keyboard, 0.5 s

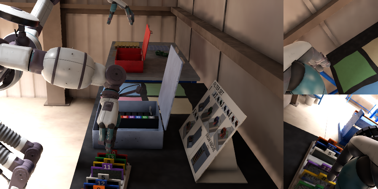R -98 564 1021, 0 100 -4, -21 -4 -98, 3, tips 22 41 153, 24 74 155, 9 54 93. L -129 254 2050, 0 100 0, -100 0 -3, 119, tips 21 13 152, 30 -130 154, 6 -130 154. Base. Camera 1535, 1 34 94, 100 -3 0

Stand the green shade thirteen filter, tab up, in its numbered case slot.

R> f3 x1
